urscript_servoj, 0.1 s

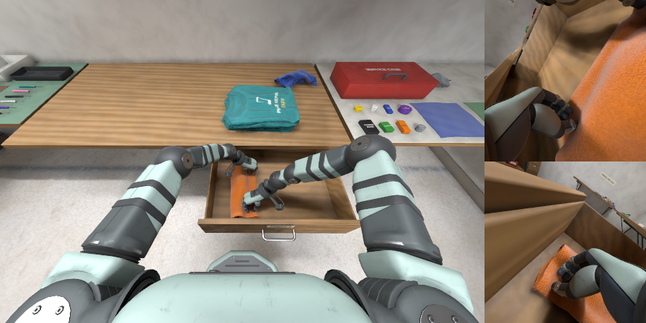R joints 92 19 35 96 1 -19 -96, 364 -38 659, -26 1 -97, 0 100 1, 13, tips 12 26 105, 18 51 105, 3 51 105, -10 50 101. L joints 84 -6 22 47 -16 -28 -83, 560 -38 654, 13 0 -99, 1 100 0, 10, tips 13 -28 104, 18 -51 105, 3 -50 105, -10 -51 102. Torso joints 648. Base. Head 0 55. Camera 125 -1 1370, 57 0 -82, 0 -100 0
servoj([1.6099, 0.3350, 0.6090, 1.6715, 0.0256, -0.3303, -1.6681]) # right
rq_move(215) # right
set_thumb([0.012, 0.026, 0.105]) # right
set_index([0.018, 0.051, 0.105]) # right
set_middle([0.003, 0.051, 0.105]) # right
set_ring([-0.010, 0.050, 0.101]) # right
servoj([1.4691, -0.1003, 0.3826, 0.8208, -0.2865, -0.4826, -1.4412]) # left
rq_move(225) # left
set_thumb([0.013, -0.028, 0.104]) # left
set_index([0.018, -0.051, 0.105]) # left
set_middle([0.003, -0.050, 0.105]) # left
set_ring([-0.010, -0.051, 0.102]) # left
set_torso([0.648])
set_base([0.000, 0.000, 0.0000])
set_head([0.0002, 0.9599])

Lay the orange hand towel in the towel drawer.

servoj([1.6006, 0.3304, 0.6072, 1.6595, 0.0283, -0.3379, -1.6659]) # right
rq_move(200) # right
set_thumb([0.012, 0.024, 0.105]) # right
set_index([0.018, 0.051, 0.106]) # right
set_middle([0.003, 0.055, 0.107]) # right
set_ring([-0.011, 0.059, 0.105]) # right
servoj([1.4512, -0.1041, 0.3832, 0.7945, -0.2849, -0.4942, -1.4421]) # left
rq_move(251) # left
set_thumb([0.014, -0.035, 0.102]) # left
set_index([0.018, -0.049, 0.104]) # left
set_middle([0.003, -0.049, 0.105]) # left
set_ring([-0.010, -0.046, 0.102]) # left
set_base([0.000, 0.000, 0.0002])
set_head([0.0001, 0.9573])
